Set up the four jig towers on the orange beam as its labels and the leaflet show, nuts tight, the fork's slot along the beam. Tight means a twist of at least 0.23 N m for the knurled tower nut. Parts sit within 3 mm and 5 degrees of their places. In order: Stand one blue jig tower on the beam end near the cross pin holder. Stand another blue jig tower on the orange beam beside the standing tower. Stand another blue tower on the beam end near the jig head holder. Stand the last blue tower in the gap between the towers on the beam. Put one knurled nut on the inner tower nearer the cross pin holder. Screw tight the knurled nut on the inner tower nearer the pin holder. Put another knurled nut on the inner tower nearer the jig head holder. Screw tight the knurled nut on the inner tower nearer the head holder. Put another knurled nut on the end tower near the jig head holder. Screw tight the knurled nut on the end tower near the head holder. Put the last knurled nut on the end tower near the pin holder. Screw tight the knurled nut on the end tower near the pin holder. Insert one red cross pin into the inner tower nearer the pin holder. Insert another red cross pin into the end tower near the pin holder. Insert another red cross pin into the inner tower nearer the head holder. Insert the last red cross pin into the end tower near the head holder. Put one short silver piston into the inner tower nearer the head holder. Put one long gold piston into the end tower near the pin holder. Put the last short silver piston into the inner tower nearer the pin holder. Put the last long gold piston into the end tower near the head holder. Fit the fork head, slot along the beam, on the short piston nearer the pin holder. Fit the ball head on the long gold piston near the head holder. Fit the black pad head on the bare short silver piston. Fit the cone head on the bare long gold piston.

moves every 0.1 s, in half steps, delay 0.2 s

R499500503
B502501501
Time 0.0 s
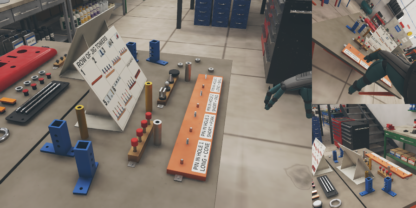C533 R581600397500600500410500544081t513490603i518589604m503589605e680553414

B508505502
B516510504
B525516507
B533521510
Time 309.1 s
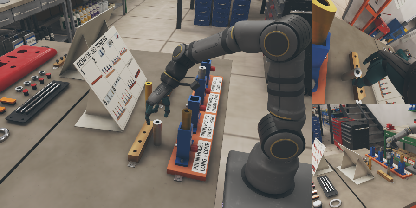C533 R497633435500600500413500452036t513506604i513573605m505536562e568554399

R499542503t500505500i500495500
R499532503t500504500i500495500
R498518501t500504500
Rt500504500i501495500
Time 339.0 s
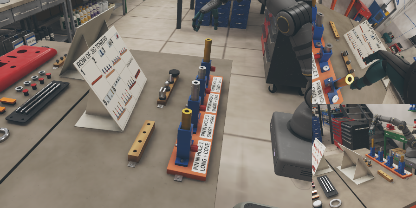C533 R545592529498600499402498483063t513503605i517576607m503580605e606562468

R413596443502528499500t500503500i500495500m500495500
R414598444502528499500t500503500i500498501m500500499
R413598443502528499500t500510499i500495500m500497499
R413598443500528500500t500500499i500499500m500499500
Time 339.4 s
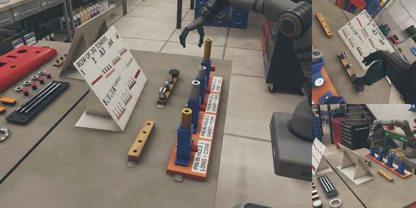C533 R530607519499600499400499498050t513509605i517571605m503572605e603562460

R413598443500528500500t500506499i500493499m500496500
R415596443500526500500t500495500i500501500m500498500
R420592447500524500500i500501500m500499500e446540464
R430586453500522500500
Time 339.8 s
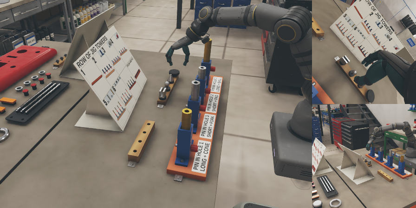C533 R516623510500600499401500514042t513514604i517567605m503569605e596566455

R447574466502516499500
R465558476500512500500
R482536490
hold
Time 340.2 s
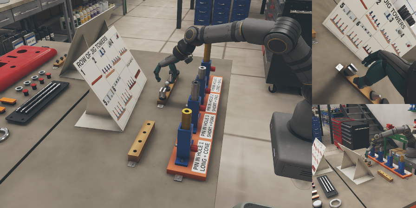C533 R505637503501600500403501526047t513510604i517569605m503569605e589572450

hold
hold
hold
R501518502t500506500i500494500m500495500
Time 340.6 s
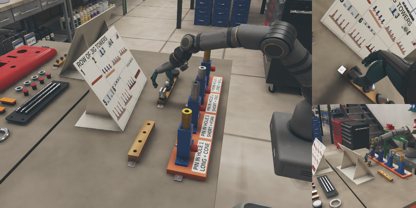C533 R504641502500600499404500528047t513510604i517569605m503569605e588573450

R499534503t500512500i500489500m500489500
R499540503t500512500i500488500m500488500
R501530502t500511500i500488500m500488500
R501518502t500509500i500494500m500493500
Rt500502500i500494500m500495500
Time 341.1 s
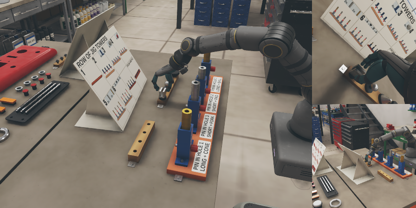C533 R503645502500600500404500527026t513520604i517558605m503558605e587574451

Ri500497499m500499499
Rt501507498i500493498m500497499
Rt502514495i500490496m500496498
R501498502t502516495
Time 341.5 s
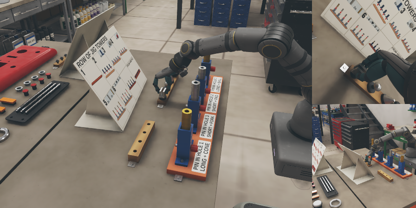C533 R503647502500600499404500528020t512522605i518554606m503554605e587574451

R501490502t501516495i499489496m500494498
R500478500i499489497
R500460500
R503444498
R512438486
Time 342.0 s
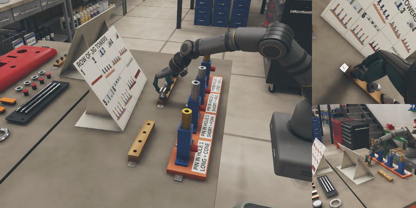C533 R503645502500600500404500528017t513524604i517553605m503554605e587574451

R523436468
R536430446
R545422434e568450453
R551416428
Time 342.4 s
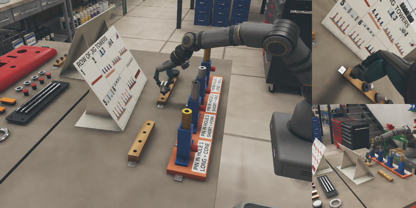C533 R506636499500600500404500528017t513524604i517553605m503554605e593568447

R554416426
R553414425
R553414425
R553414425e596462494
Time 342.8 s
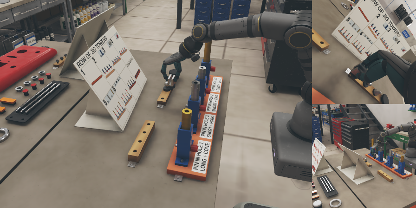C533 R513622487499600500404500528017t512524604i517553605m503554605e606560441

R554416426e600466520
R547430438e588474539
R538446450e560486515
R529456459
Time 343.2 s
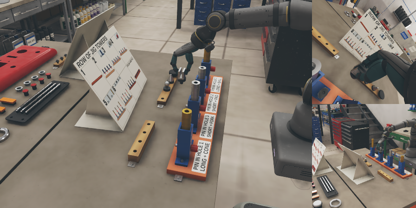C533 R522608474499600500404499527017t512524604i517553605m503554605e623554442

R524458462
R517466474
hold
hold
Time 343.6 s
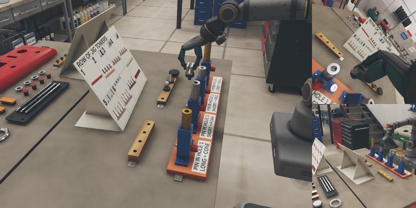C533 R527601467500600500404500528017t512524604i517553605m503554605e628554438

hold
hold
R501488502
R501480502
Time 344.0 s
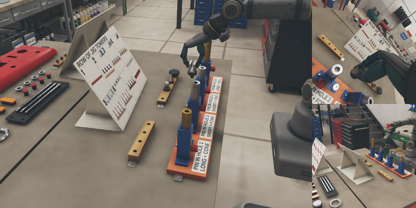C533 R528600466500600499404500528017t512524604i517553605m503554605e628554437

hold
hold
hold
hold
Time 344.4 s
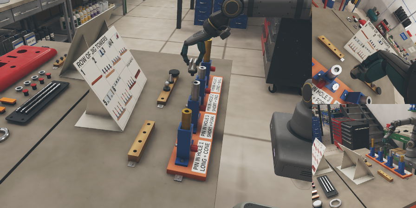C533 R528598466500600499404500528017t512524604i517553605m503554605e628554437

B500499500
B497491500
B491477500
R504496507 B486463500
B482454500
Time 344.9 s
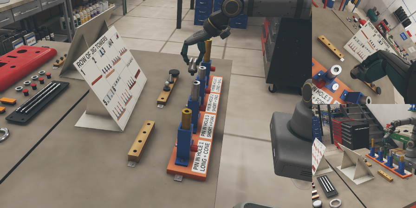C533 R528598467500600500404500527017t512524604i517553605m503554605e630554441

B482451500
B483456500
B488467500
B493482500
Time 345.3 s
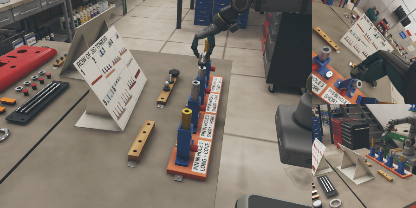C533 R541597485500600499404500528017t512524604i517553605m503554605e643554457

hold
hold
hold
hold
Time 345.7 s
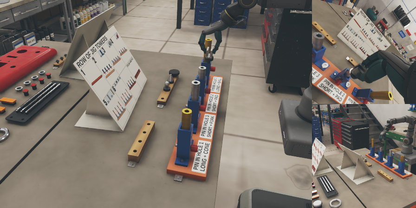C533 R545597490500600499404500527017t512524604i517553605m503554605e645554461

R484492465
R468488426
R455482392
R452482384
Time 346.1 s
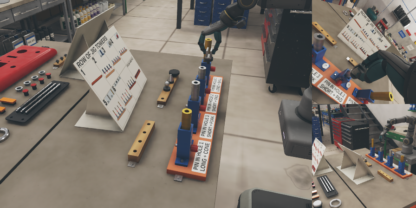C533 R544597487500600499404500527017t512524604i517553605m503554605e645554460

R451482382499502503500
R451484385
R456488394
R461494411
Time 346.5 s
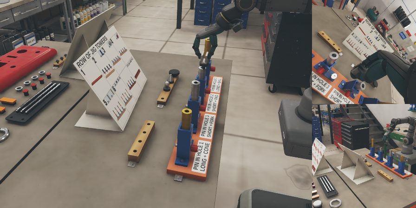C533 R536594468500600500404500528017t512524604i517553605m503554605e638557452

R473506439
R484516465
R492516486
R498510497
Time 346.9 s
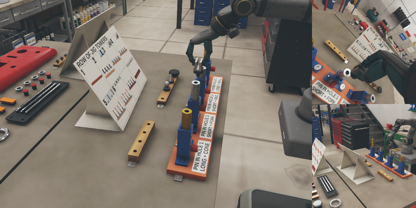C533 R530594454499600500404500529017t512524604i517553605m503554605e633561446

hold
hold
hold
hold
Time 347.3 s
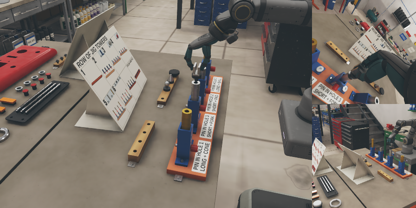C533 R529596453499600499404499528017t512524604i517553605m503554605e633561446

hold
R500498504
hold
hold
R500500504500502500500
R500504504
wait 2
R499500503
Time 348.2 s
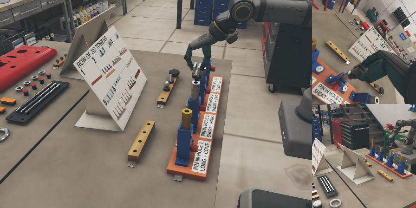C533 R529596453499600499404499529017t512524604i517553605m503554605e633561446

hold
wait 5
R499506503
R499514503
R501514502
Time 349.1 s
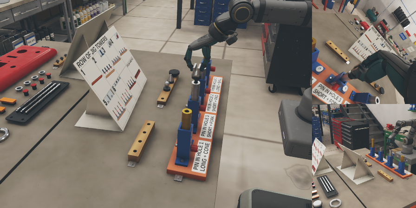C533 R529597453499600499404499529017t512524604i517553605m503554605e633562446

R501508502
hold
hold
hold
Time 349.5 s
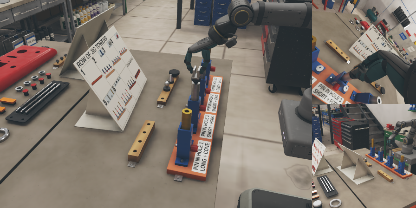C533 R529599453499600499404499529017t512524604i517553605m503554605e634562445

R499506503
R499512503
R500512500
R500508496
hold
R500500500
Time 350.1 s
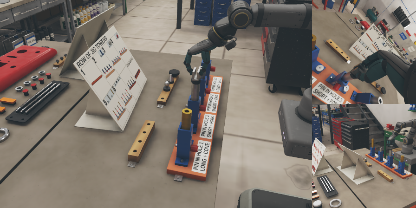C533 R529601453499600499404499529017t512524604i517553605m503554605e634562445

R501500509e500502496
R504500514
R504500514
hold
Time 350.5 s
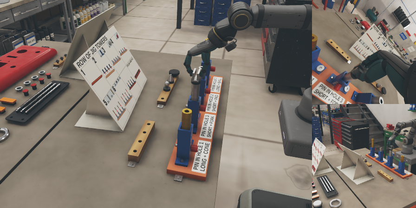C533 R529601453499600500404499529017t512524604i517553605m503554605e634562445

hold
hold
Rt502512497i500491497m500496499
R500498504t501504499i500497499m500499499
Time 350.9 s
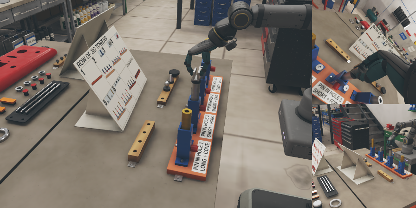C533 R530601454499600499404499529018t513523604i518553605m503554605e634562445

Rt500499500i500501500m500501500
R499498503t500499500i500501500
R499498503t500498500i500502500m500502500
R499496503t500498500i500502500m500503500
R497482511t500494500i500507500m500506500
R493468520t500489500i500512500m500511500
R488462539t500485500i500516500m500515500
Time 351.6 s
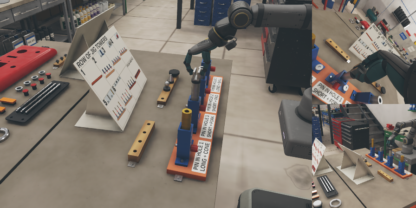C533 R530600454499600500404499529025t513520604i518557606m503558605e634562445

R481466555t500486500i500515500m500515500
R476488570t500491500
R472512579
R471542589
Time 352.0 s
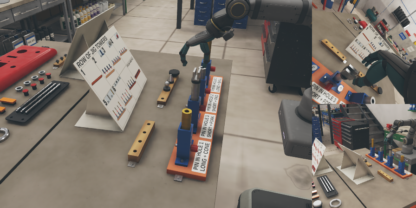C533 R527595462499600499404499529058t512504604i518575606m503574605e630561448

R467562598500498500500
R467576605
R466580608
R466582608
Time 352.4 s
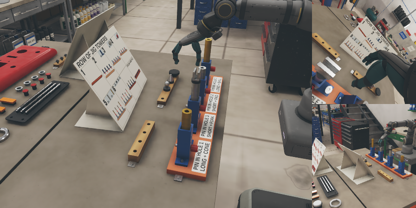C533 R522604477500600499404500528061t512503604i518576606m503576605e624563453

R466584608
R466584608500500500500e437536539
R466582608e435542543
R465582606
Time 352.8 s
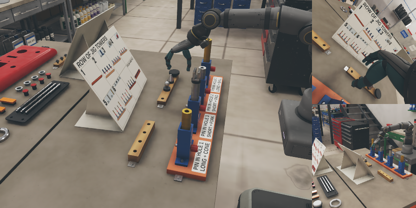C533 R517617495500600499404500528061t512503604i518576606m503576605e614567459

R465580606
R469578600
R473572588501498502500
R479562563
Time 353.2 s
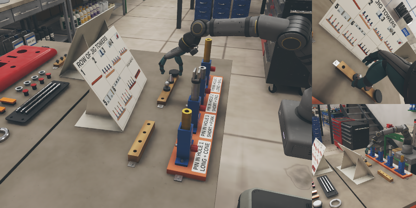C533 R511631512500600500404501528061t512503604i518576606m503576605e604575468

R487550540
R493532520
hold
hold
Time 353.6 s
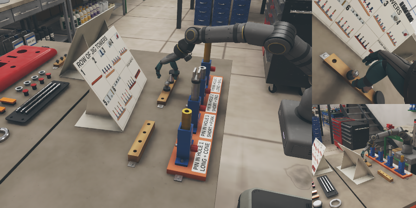C533 R508640520500600500404500527061t512503604i518576606m503576605e600580474

hold
R501500502
hold
hold
hold
R502500499
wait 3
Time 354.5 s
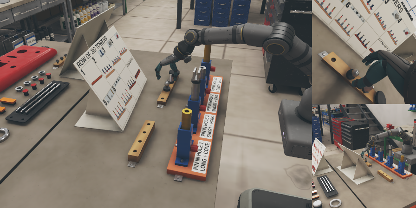C533 R509641520500600500404500527061t512503604i518576606m503576605e599581474

R500534500t500504500i500499500m500497500
R502566499t500509500i500493500m500492500
R502576499t500513500i500490500m500488500
R502560499t500512500i500490500m500488500
R500534500t500511500i500489500m500488500
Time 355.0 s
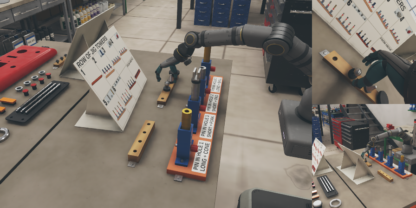C533 R509647520500600500404500527051t513508604i518572606m503571605e598582475

Rt500510500i500488500m500488500
Rt500509500i500487500m500492500
Rt500497500i500493500m501500500
Rt500507498i500495498m501497498
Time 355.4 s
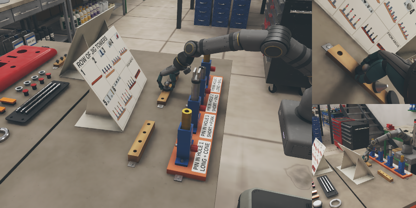C533 R509653520500600500404500527027t513519605i518559606m503558606e598583475

Rt501516496i499491497m501495498
R503492501t502523493i499488495m500493497
R501480502t501515496i499492497m500495498
R501460502
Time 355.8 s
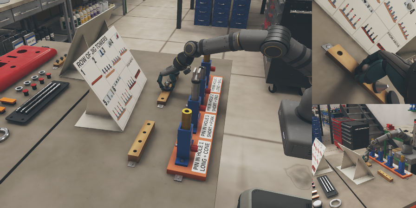C533 R509653520500600500404500527026t513519605i518557606m504557605e598583475

R500446500i500491498
R500454500m500495499
Rt502516496i500490498
Rt502518495i499488497m500494498
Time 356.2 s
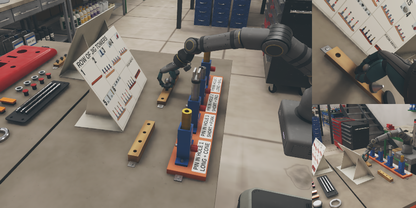C533 R509647520500600500404500527026t513519604i518558605m503557605e599581475

R501496502t502520494i499487496m501493497
hold
hold
R517474506500498500500m500493498e509486495
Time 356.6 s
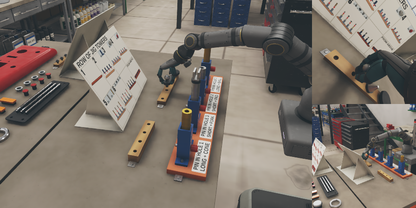C533 R509645520500600500404500527025t513520604i518557605m503557605e599581475

R534446510500494500500
R554416517500490500500
R565400520499488498500
R572390523499486498500
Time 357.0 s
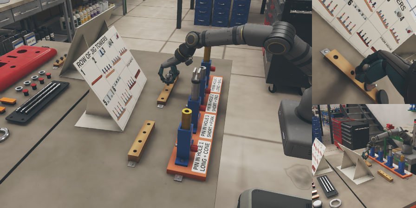C533 R512640521500600500403500526025t513520604i518557605m503557605e602577474

R574386523499486498500
R574386523500486500500
R574386523500486500500
R574386523502486499500
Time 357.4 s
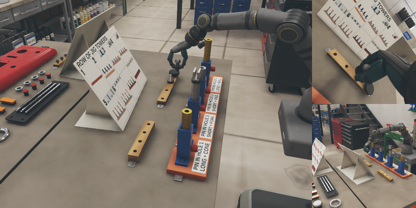C533 R523623524500600500402500518025t513520604i518557605m503557605e613567475

R575386525501486497500
R578390526501486497500
R584396527499486498500e546476510
R585416526500488500500
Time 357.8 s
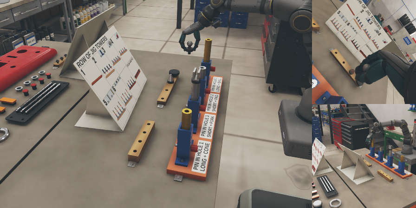C533 R535605528500600501401500510025t513520604i518557605m503557605e622561477

R581442524500488500500
R562476519
R540502513
R518512508499498498500
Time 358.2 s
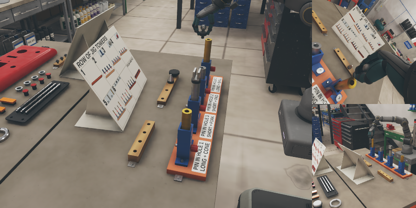C533 R549592532499600501400499503025t513520604i518557605m503557605e630557478

hold
hold
R500500500
hold
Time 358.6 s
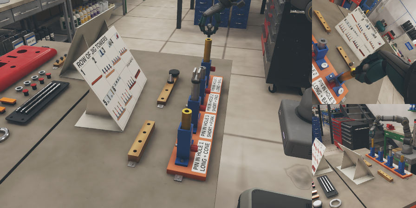C533 R552593533500600501400500502025t513520604i518557605m503557605e631556479

hold
R499502498
R500506496
hold
hold
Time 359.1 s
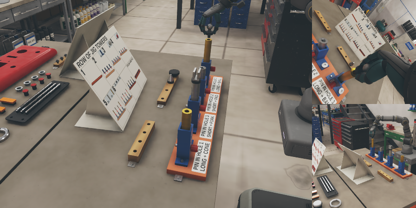C533 R552594532500600501400500502025t513520604i518557605m503557605e632556478

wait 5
R499498498t503520494
R499500498
R499508498
R500518500
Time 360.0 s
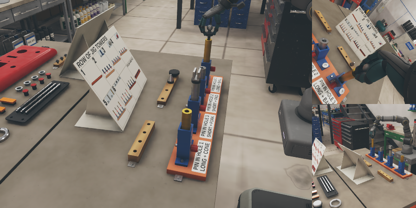C533 R552594532500600500400500502025t513520604i518557605m503557605e632556478

hold
R498510501
hold
hold
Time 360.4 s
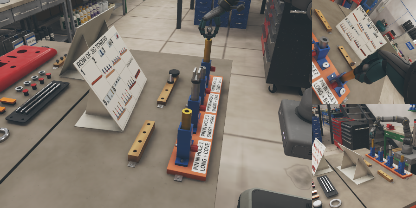C533 R552596532500600500400500502025t513520604i518557605m503557605e633556478

hold
hold
R501506502
R501512502
R501512506
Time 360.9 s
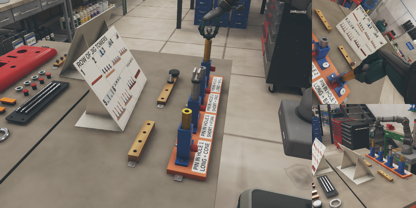C533 R552597532500600500400500502025t513520604i518557605m503557605e632556478

R503508512
R503502512
hold
hold
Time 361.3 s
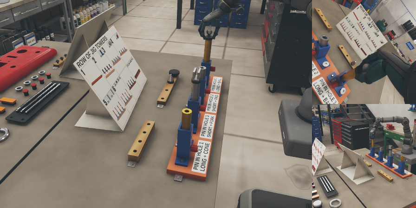C533 R552598533500600500400500502025t513520604i518557605m503557605e632556478

hold
Rt501515496i499490497m500495498
R501498502t500505499i500497499m500498499
Rt500499500i500501500m500501500
Rt500499500i500501500m500501500
Rt500498500i500502500m500502500
R498496501t500498500i500502500m500502500
R498484501t500495500i500506500m500506500
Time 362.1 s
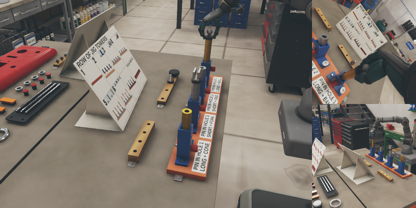C533 R553598533500600500400500502029t513518604i518560605m503559605e632556479

R498466501t500490500i500510500m500511500
R500446500t500486500i500515500m500515500
R500434500t500483500i500517500m501517500
R500448500t500485500i499513500m501515500
